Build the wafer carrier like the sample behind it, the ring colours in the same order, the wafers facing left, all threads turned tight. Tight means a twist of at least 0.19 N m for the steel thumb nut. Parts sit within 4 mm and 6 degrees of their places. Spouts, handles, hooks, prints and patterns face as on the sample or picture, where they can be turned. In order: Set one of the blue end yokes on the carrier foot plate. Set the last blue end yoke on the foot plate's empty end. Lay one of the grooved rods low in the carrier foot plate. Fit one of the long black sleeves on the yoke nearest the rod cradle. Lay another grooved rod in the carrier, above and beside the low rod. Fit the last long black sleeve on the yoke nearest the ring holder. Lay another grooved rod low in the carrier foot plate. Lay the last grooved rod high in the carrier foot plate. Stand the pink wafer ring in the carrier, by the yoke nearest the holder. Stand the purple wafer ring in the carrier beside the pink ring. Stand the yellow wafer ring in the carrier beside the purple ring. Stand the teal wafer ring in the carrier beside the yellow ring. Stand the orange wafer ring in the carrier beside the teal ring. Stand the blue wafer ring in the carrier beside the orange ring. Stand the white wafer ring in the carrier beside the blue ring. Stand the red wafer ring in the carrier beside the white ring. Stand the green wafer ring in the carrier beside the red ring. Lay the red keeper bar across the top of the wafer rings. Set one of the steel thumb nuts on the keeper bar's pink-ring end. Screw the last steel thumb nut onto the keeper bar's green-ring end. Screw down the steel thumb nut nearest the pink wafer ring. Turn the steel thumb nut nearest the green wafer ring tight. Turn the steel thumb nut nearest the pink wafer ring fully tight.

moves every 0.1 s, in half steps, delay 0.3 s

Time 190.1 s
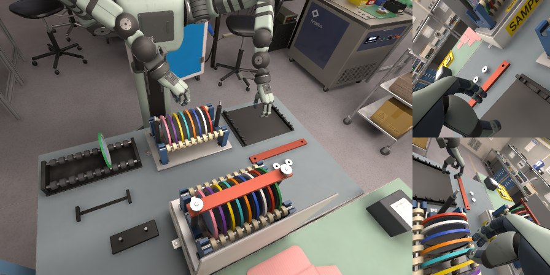C551 R484627398510599508582497444012t513527605i520552605m506552606r492534555e398547426 L569653419500600499460501591041t512487604i520434605m505434605r492466555e565569502

R421510476505570491500
R423510476504568490500e487496508
R423510476504570490500
R423510476504570490500
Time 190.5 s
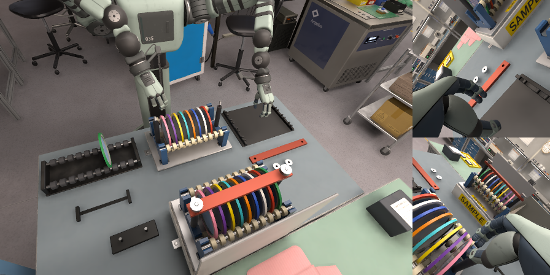C551 R468628393519598506543498410012t513527605i520552605m505552606r492534556e392544430 L569653419500600499460501591041t512487604i520434605m505434605r492466555e565569502

R422510478502570490500
R424512478500570490500
R424514478498570490500
R426518478498570490500
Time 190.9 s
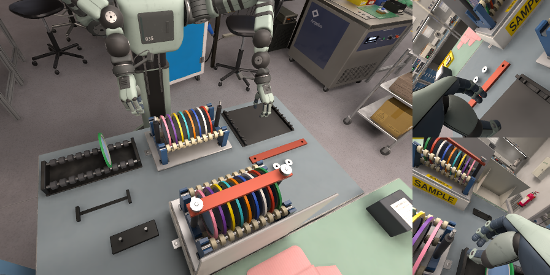C551 R452631387526596497493499400012t513527605i520552605m506552606r492534556e391542432 L569653419500600499460501591041t512487604i520434605m505434605r492466555e565569502

R429522477496570489500
R433524475495570491500
R435526478495570493500
R439528478493566493500e537528467
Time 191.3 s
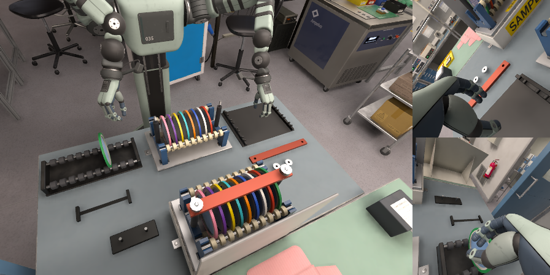C551 R436634381528594481445500417012t513527605i520552605m506552606r492534556e397542432 L569653419500600499460501591041t512487604i520434605m505434605r492466555e565569502

R444530481493558495500e530534466
R457530487494542497500
R475526492496526497500
R488514498
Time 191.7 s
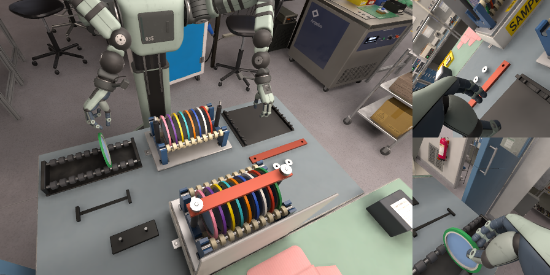C551 R424640375519592465412500452012t513527605i520552605m505552606r492534556e405547426 L569653419500600499460501591041t512487604i520434605m505434605r492466555e565569502

R494504501500504500500
hold
hold
R500500502
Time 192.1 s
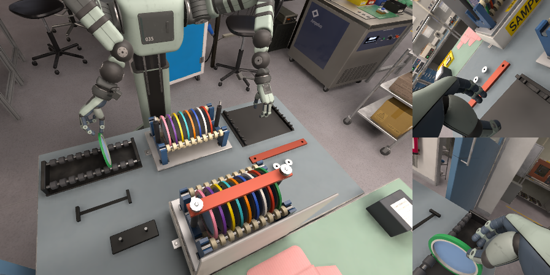C551 R420644374516591462407500463012t513527605i520552605m506552606r492534556e407550423 L569653419500600499460501591041t512487604i520434605m505434605r492466555e565569502

hold
R500502502
R500508502
R500514502
R498518502
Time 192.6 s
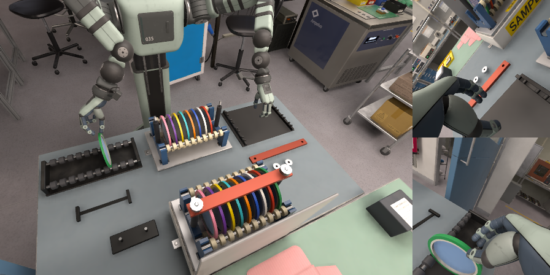C551 R420644374516591462407500463012t513527605i520552605m505552606r492534556e408550423 L569653419500600499459501591041t512487604i520434605m505434605r492466555e565569502

R498518502
R498514502
R498508502
hold
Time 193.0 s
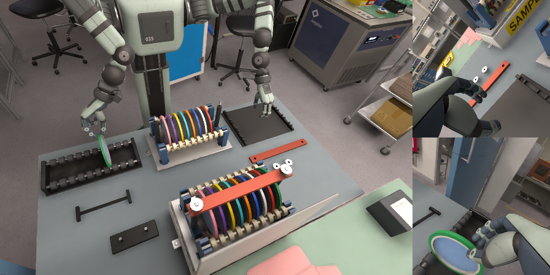C551 R420648374516591462407500463012t513527605i520552605m505552606r492534556e409552422 L569653419500600499460501591041t512487604i520434605m505434605r492466555e565569502

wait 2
R500500502t500505500i500497501m500496500
R500502502t500506500i500496501m500494500
Rt500507500i500495500m500494500
Rt500506499i500493499m500494499
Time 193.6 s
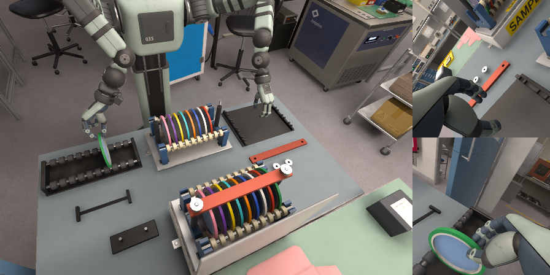C551 R420649374516591462407500463012t513527605i520552605m505552606r492534556e410553421 L569653419500600499460501591041t512487604i520434605m505434605r492466555e565569502

Ri500497499m500498499
Rt501508497i499497499m499497498r500500498
hold
Rr500500497
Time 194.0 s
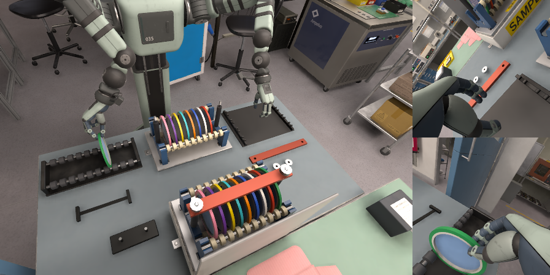C551 R421649374516591462407500463003t513531605i521547606m506547606r492534556e410553421 L569653419500600499459501591041t512487604i520434605m505434605r492466555e565569502

R498496502
R496482501
R496466501t500506498r500500498
R498452502
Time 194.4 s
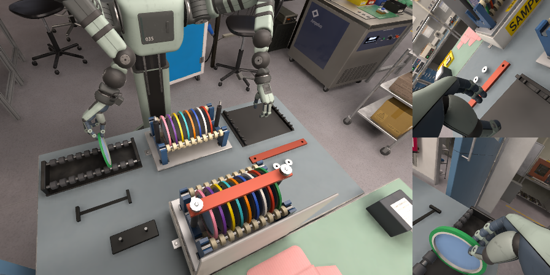C551 R421649374516591462407500463003t513532605i520547606m505547606r492534552e410553421 L569653419500600499460501591041t512487604i520434605m505434605r492466555e565569502

R498444502
R498446502t501507498r500501499
R498456502
R498474502
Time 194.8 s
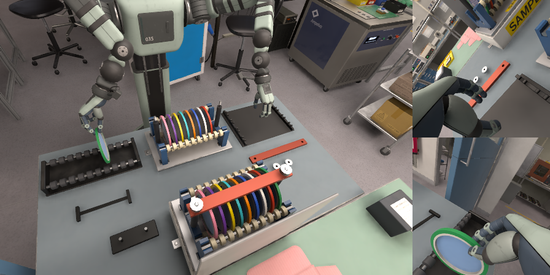C551 R420640374516591462407500463003t512532605i520547606m505547605r492534551e406547426 L569653419500600499460501591041t512487604i520434605m505434605r492466555e565569502

R498488502
hold
hold
hold
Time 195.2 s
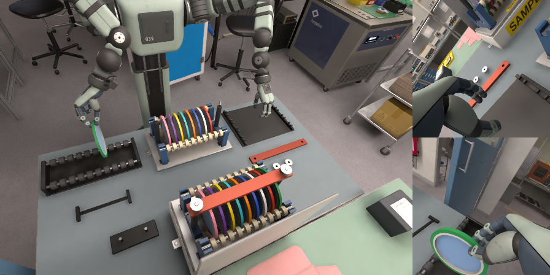C551 R420634374516591462407500463003t513532605i520547606m505547605r492535550e404544429 L569653419500600499459501591041t512487604i520434605m505434605r492466555e565569502

B503500500
B512500500
B525500500
L501502494502502500500 B535499500
B541499499
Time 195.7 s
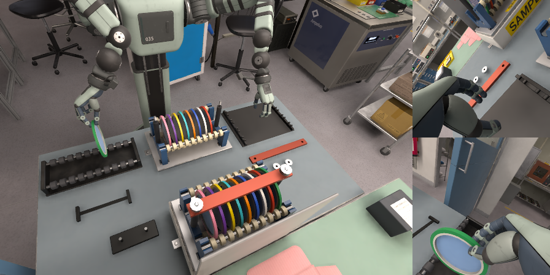C551 R420634373516591462407500463003t513532605i520547606m505547605r492535550e405544427 L569652418500600499460501591041t512487604i520434605m505434605r492466555e566569501

B542499499
B537500499
B527500500
B514500500
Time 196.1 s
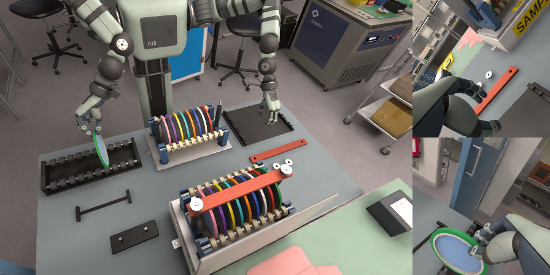C551 R427635356515591462407500463003t513532605i520547606m505547605r492535550e412544412 L576653401500600500460500592041t512487604i520434605m505434605r492466555e572569485

hold
hold
hold
R501502496
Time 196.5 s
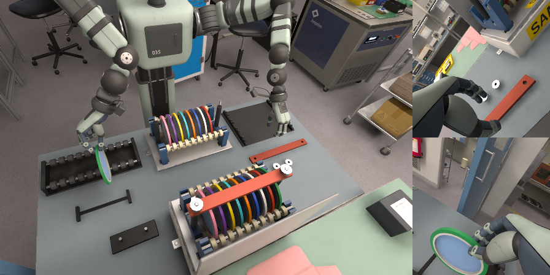C551 R430634349515591462407500463003t513532605i520547606m505547605r492535550e414544406 L579653394500600500460500592041t512487604i520434605m505434605r492466555e575569479

hold
Ri499496498r499500499
hold
hold
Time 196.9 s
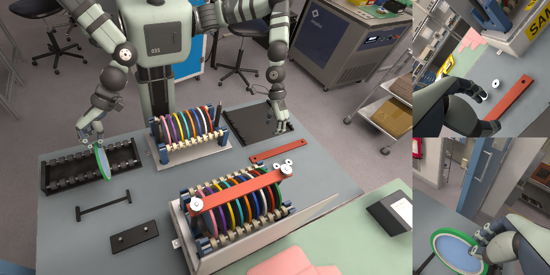C551 R430634351516591462407500463003t513532605i520547606m505547605r492535550e414544406 L578652395500600499460501592041t512487604i520434605m505434605r492466555e575569478

R495472503500484500500
R500446502500468500500
R509428509498452500500
R519426521498440500500
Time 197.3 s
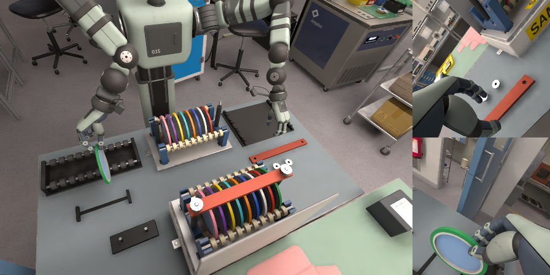C551 R430634350516591462408500462003t513532605i520547605m505547605r491535549e412543407 L578652395500600499461501592041t512487604i520434605m505434605r492466555e575569479

R541436537498434500500e411490551 L498498502
R559450550500432500500e413514525
R572462556500430500500e417534497
R578466559498430500500e428546481
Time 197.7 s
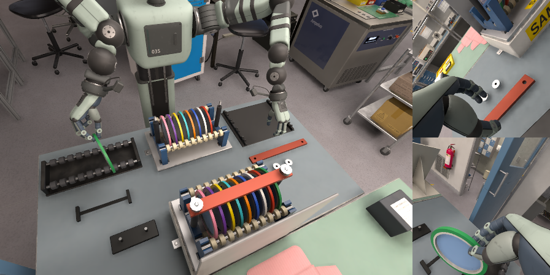C551 R434619353529591470428500430003t513532605i520547605m505547605r491535549e394538419 L578652395500600499460500592041t512487604i520434605m505434605r492466555e575569478

R580468559498430500500e444552471
R580466559500432500500e459552465
R582466559500430500500e476548462
R584466556498430500500e493532469
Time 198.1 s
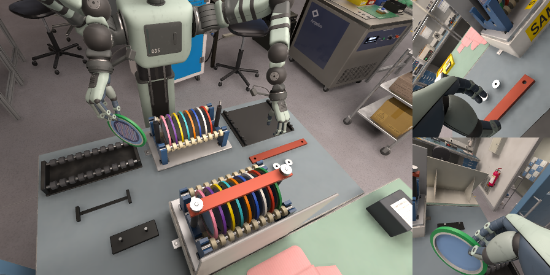C551 R450611366540591487472499404003t513532605i520547605m505547605r491535549e379546416 L578653395500600499460500592041t512487604i520434605m505434605r492466555e575569478

R587468550498430500500e510514475
R592470547500430500500e526504476
R592474545500432500500e539500472
R595480543500432498500
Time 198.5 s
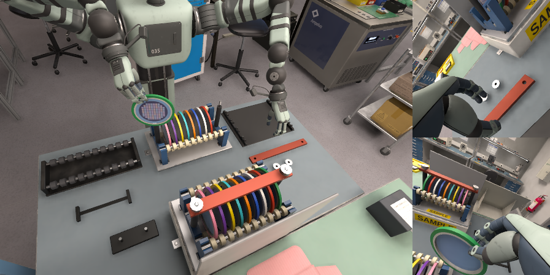C551 R470603380540591510529498404003t513532605i520547605m505547605r491535549e377552410 L578652395500600499460501592041t512487604i520434605m505434605r492466555e575569478

R597492541500430498500
R597504539498430498500
R597516539498430498500t500507498
R597526539500432500500
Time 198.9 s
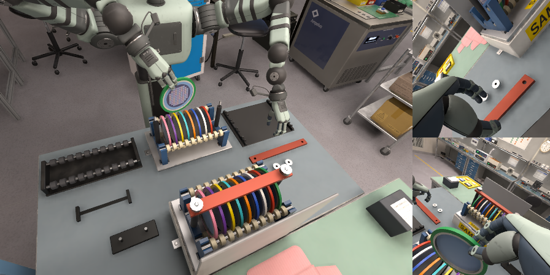C551 R487599389532591527567498426003t513532605i520547605m505547605r491535549e388552404 L578653395500600499460501592041t512487604i520434605m505434605r492466555e575569478

R593534539500432500500
R586540536500432498500
R565560526500434498500
R542580519500438498500
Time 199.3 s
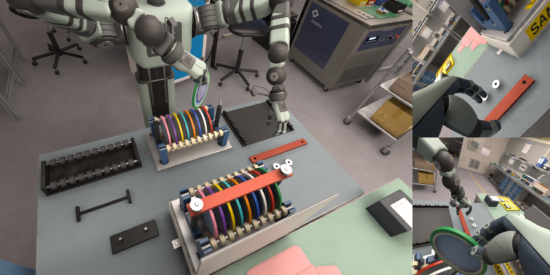C551 R508603397515591539595497469003t512532605i520547605m505547605r491535549e409554396 L578653395500600500460500592041t512487604i520434605m505434605r492466555e575569478

R521596511500444498500
R505600505500452498500
R498584502500466498500
R498560502498480500500
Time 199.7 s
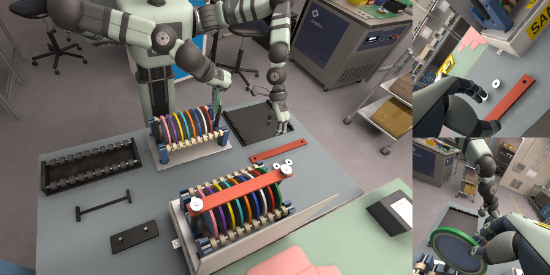C551 R520617403496591542598496517003t512532605i520547605m505547605r491535549e430564392 L579653395500600499460500592041t512487604i520434605m505434605r492466555e575569478

R498530502498490500500
hold
R496498501
hold
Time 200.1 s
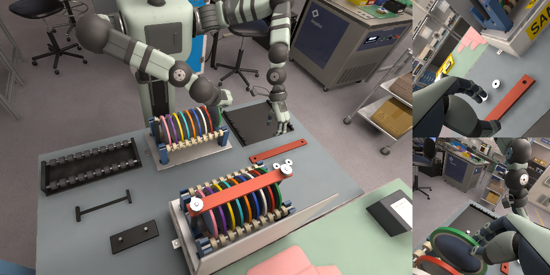C551 R521634403487591540592496539003t512532605i520547605m505547605r491535549e437571391 L579653395500600500461500592041t512487604i520434605m505434605r492466555e575569479

hold
R496500499502500502500
R496502499
R496506501503500505500
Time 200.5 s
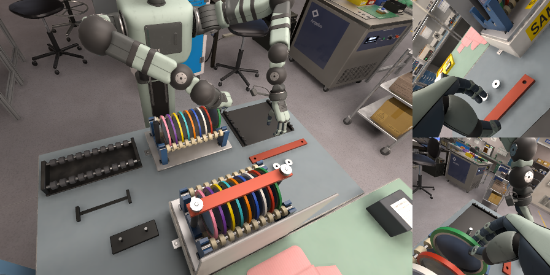C551 R520634403487591540592496539003t512532605i520547605m505547605r491535549e437571391 L579653395500600499460501592041t512487604i520434605m505434605r492466555e575569478

R494510501503500505500
R494514501501500504500
R496516499
R498520500
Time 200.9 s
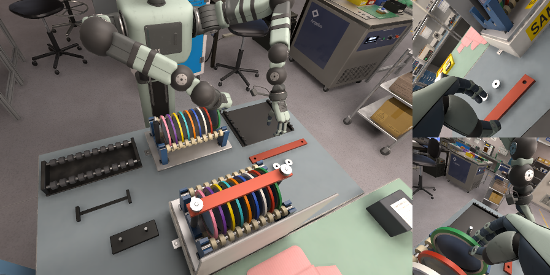C551 R520635402485590541592498539003t512532605i520547605m505547605r491535549e438572391 L579653395500600499460500592041t512487604i520434605m505434605r492466555e575569478

R496522501
R496524501
R496524501
R498522502
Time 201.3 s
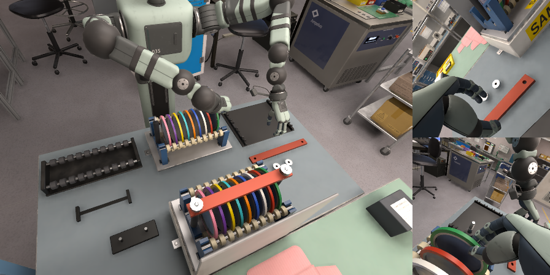C551 R520639402483590541592499539003t512532605i520547605m505547605r491535549e439574390 L579653395500600499460500592041t512487604i520434605m505434605r492466555e575569478

R498516502
R498508502
hold
hold
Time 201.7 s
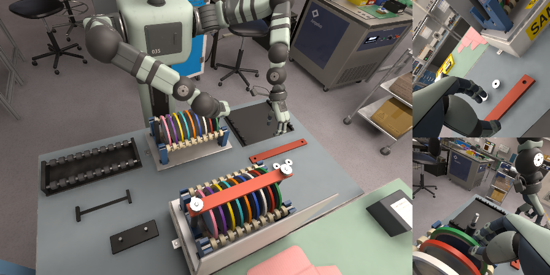C551 R520644402484590541592499539003t512532605i520547605m505547605r491535549e440576390 L579653395500600499460500592041t512487604i520434605m505434605r492466555e575569478

R496500501t500506498i500498499m500498499 L510514498
Rt500502500i500499500m500499500 L525530494
R498502502t500499500i500501500m500501500 L538550488500500498500
R498498502 L547560481
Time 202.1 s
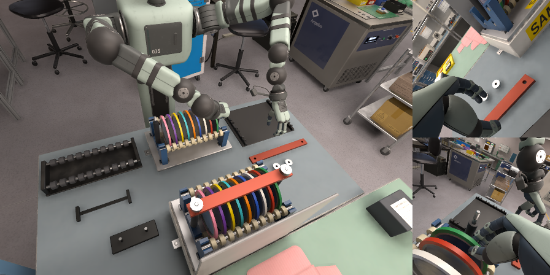C551 R520645402484590541592499539003t512532605i520547605m505547605r491535549e440577390 L579653395500600499461501592041t512487604i520434605m505434605r492466555e575569478

R492480501500502500500t500499500i500501500m500501500 L547564481500500498500
R482460497496504499500t500499500i500501500m500501500 L541560484500500498500
R459452488492508497500t500497500i500503500m500503500 L528546490
R435454476490512496500t500497500m500504500 L517532497
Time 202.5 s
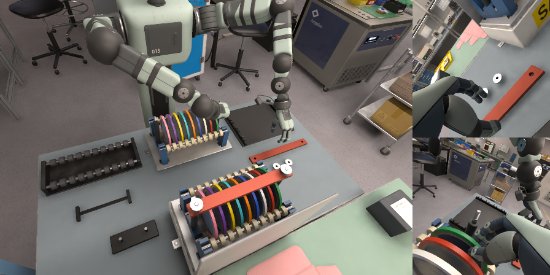C551 R520645402483589541592499539006t512530605i520548605m505548606r491535549e440576390 L588664391501600500460500592041t512487604i520434605m505434605r492466555e576577472

R409466462488514496500 L506516499
R390478453486516496500t500498500m500499499r500500502e393470500
R382488449486518496500r500499504
R382494449486518496500r500499504
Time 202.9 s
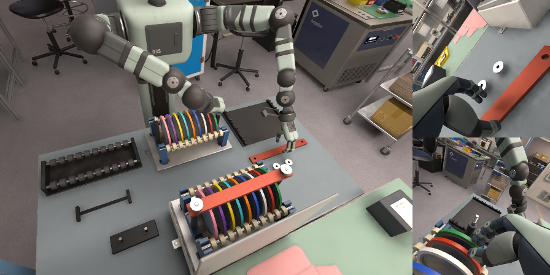C551 R508635397489593536595499532012t512527605i520551605m505553606r491535549e425566390 L594674389501600500460500592041t512487604i520434605m505434605r492466555e576582468

R384498450486516498500t501500499r500499504
R384502452486516500500
R382504451486516500500
R384504452486518500500
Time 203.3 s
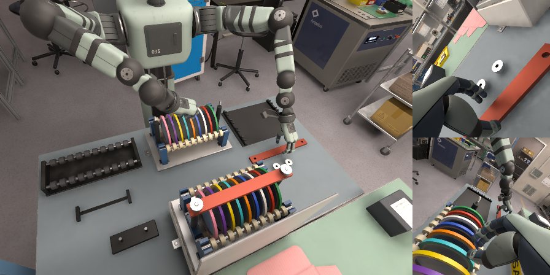C551 R487634386496596529598498520013t512526605i520551605m505552605r491534553e401562392 L594674389501600500460501592041t512487604i520434605m505434605r492466555e576583468

R382504449486518500500e416512536
R382504449484516500500e422516536
R384504452486516502500e431516538
R386504452485518504500e440518537
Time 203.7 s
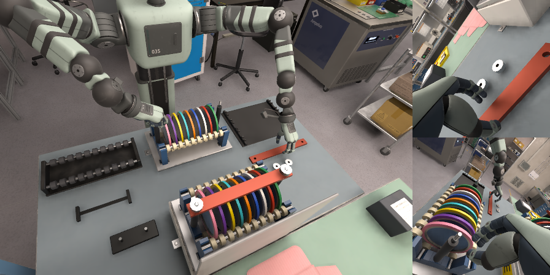C551 R462635375500598519600499507013t513527604i520551605m505552605r491533555e380562400 L594674389501600500460501592041t512487604i520434605m505434605r492466555e576583468

R388506454485518504500e446520536
R392508455486516502500
R408508464490514502500
R431506473491510503500
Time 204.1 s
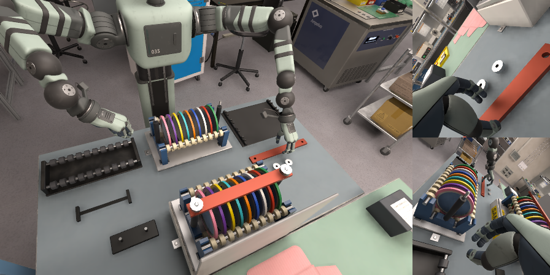C551 R438636363502600508600499495013t513526604i520551605m505552605r491533555e365566408 L594674389501600500460501592041t512487604i520434605m505434605r492466555e576583468

R462502486
R488498496498502502500
hold
hold
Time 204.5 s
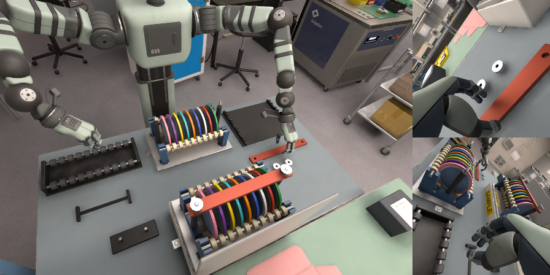C551 R421638355502600500599499486013t513526604i520551605m505552605r491533555e360569413 L594674389501600500460501592041t512487604i520434605m505434605r492466555e576583468

hold
hold
hold
R501498504
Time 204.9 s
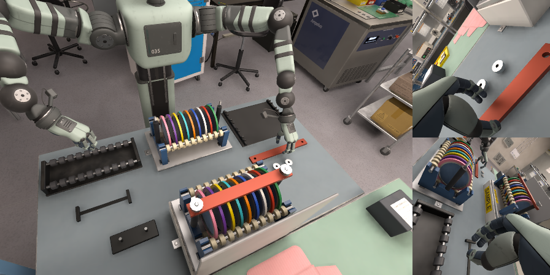C551 R420638355501600500599499485013t513526604i520551605m505552605r491533555e360569413 L594674389501600500460501592041t512487604i520434605m505434605r492466555e576583468

hold
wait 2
L502510502
L502520502
L502526502
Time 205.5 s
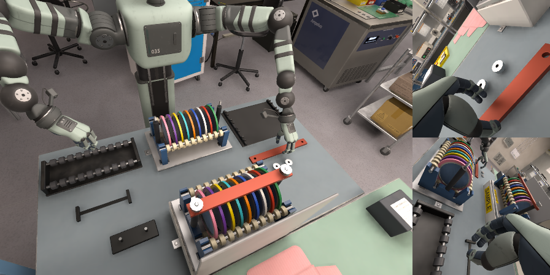C551 R421638355501600500599499485013t513526604i520551605m505552605r491533555e360569413 L594674389501600500460501592041t512487604i520434605m505434605r492466555e576583468

L500522500
L500514502
L500504502500498500500
hold
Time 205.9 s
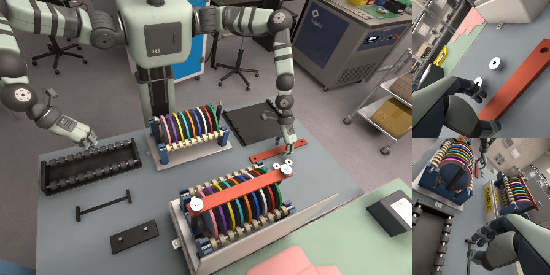C551 R421638355501600500599499485013t513526604i520551605m505552605r491533555e360569413 L594678389501600500460500592041t512487604i520434605m505434605r492466555e576586466

L500498502500500500500
Lt500498500i500501500m500502500
L500500502t500495500i500505500m500505500
Lt500495500
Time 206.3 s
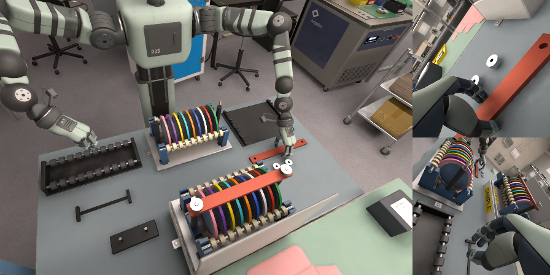C551 R420638355501600500599499485013t513526604i520551605m505552605r491533555e360569413 L594680389501600500460500592041t512487604i520434605m505434605r492466555e576586466

L500500502t500495500i500504500m500505500
Lt500496500i500504500m500505500
Lt500501500i500504500m500505500
Li500504500m500505500
Li500504500m500499500
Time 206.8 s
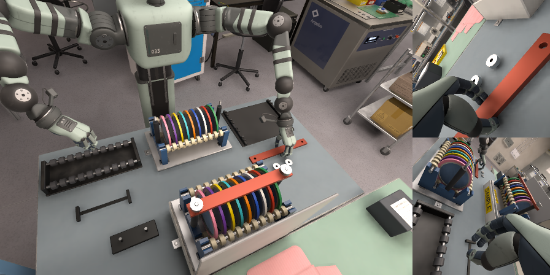C551 R421638355501600500599499485013t513526604i520551605m505552605r491533555e360569413 L594680389501600500460500592031t513482604i520439605m505440605r492466555e576586466

Li500504500m500498500
Li500504500
Lt500495500i500501500m500503500
Lt501492499m500505499r500500498
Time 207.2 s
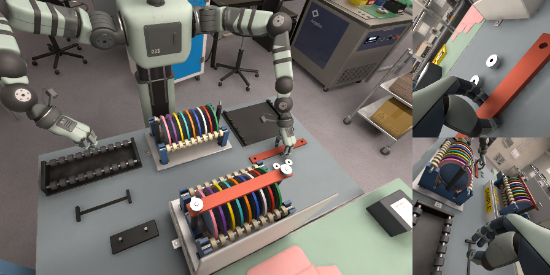C551 R421638355501600500599499485013t513526604i520551605m505552605r491533555e360569413 L595680389501600500460500592029t512484604i520443605m505442605r492466555e576586466

hold
L500498502i499503499m500504499r500500497
L500490502i499504499
L497480504t500494499r500500498
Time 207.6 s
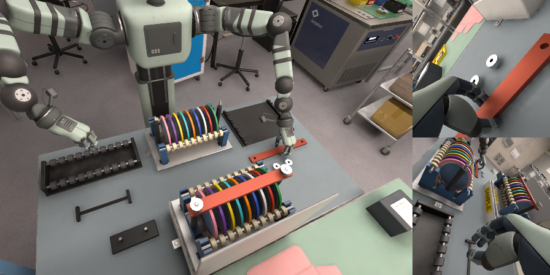C551 R420638355501600500599499485013t513526604i520551605m505552605r491533555e360569413 L594680389501600500460500592027t513483605i520443605m505443605r492466554e576586466

L489468504r500500498
L477460505
L455448505e496466512
L432438508r500499499e494460513
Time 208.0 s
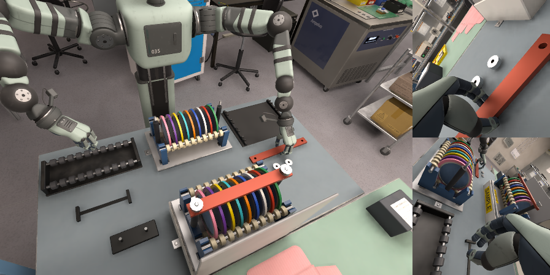C551 R421638355501600500599499485013t513526604i520551605m505552605r491533555e360569413 L594678389501600500460500592027t513483604i520444605m506444605r492466552e576584467

L414432509e489456508
L403430511
L397428510
L397428510
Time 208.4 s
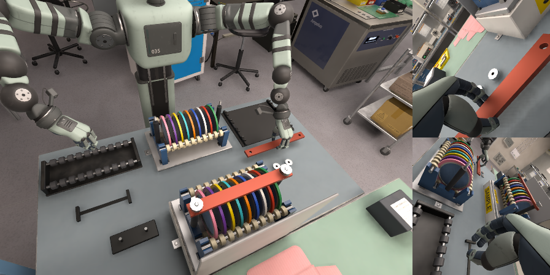C551 R421638355501600500599499485013t513526604i520551605m505552605r491533555e360569413 L583666390501600500460501592027t513483604i520444605m506444605r492465550e575575470

L397430510
L395434512
L395436512
L395438512
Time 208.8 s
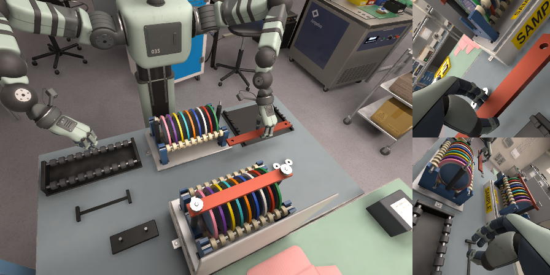C551 R420638355501600500599499485013t513526604i520551605m505552605r491533555e360569413 L561652392502600500460501592027t513483604i520444605m506444605r492465550e568563469

L393440512
L391444513e429454477
L389448513e425458476
L389456513e419462477
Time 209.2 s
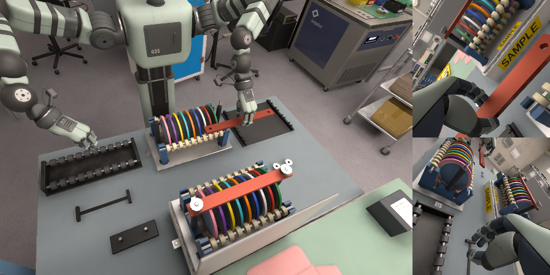C551 R420638355501600500599499485013t513526604i520551605m505552605r491533555e360569413 L539639394502600500460501592027t513483604i520444605m506444605r492465550e555551464

L389462513e414466479
L393468514500500500500e414474481
L409482512
L432500510
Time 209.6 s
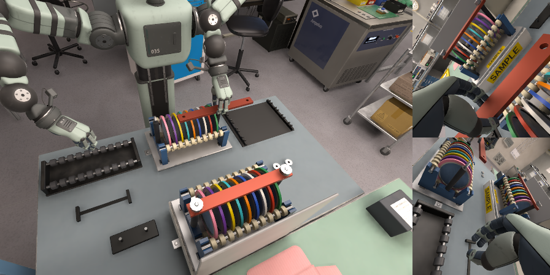C551 R420638355501600500599499485013t513526604i520551605m505552605r491533555e360569413 L515629396502600500460500592027t513483604i520444605m506444605r492465550e538542460

L461514506
L485520504
L497514504
hold
